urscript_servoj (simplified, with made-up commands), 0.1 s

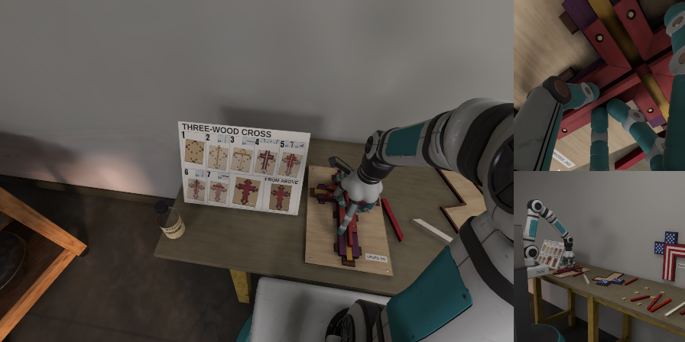R joints 4 5 134 3 41 84, 426 -18 50, 1 3 -100, 0 -100 -3, 14, tips 0 -14 146, 89 -29 145, 9 13 145, -9 12 145, -89 -29 145. Torso joints 527. Base. Camera 15 198 705, 60 9 -80, 15 -99 0
servoj([0.0731, 0.0878, 2.3388, 0.0467, 0.7093, 1.4590])
rq_move(233)
set_thumb([0.000, -0.014, 0.146])
set_index([0.089, -0.029, 0.145])
set_middle([0.009, 0.013, 0.145])
set_ring([-0.009, 0.012, 0.145])
set_little([-0.089, -0.029, 0.145])
set_torso([0.527])
set_base([0.000, 0.000, 0.0000])

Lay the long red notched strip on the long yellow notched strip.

servoj([0.0745, 0.0441, 2.3273, 0.0438, 0.7642, 1.4614])
rq_move(231)
set_thumb([0.000, -0.015, 0.147])
set_middle([0.008, 0.012, 0.145])
set_ring([-0.009, 0.012, 0.146])
set_little([-0.090, -0.029, 0.145])
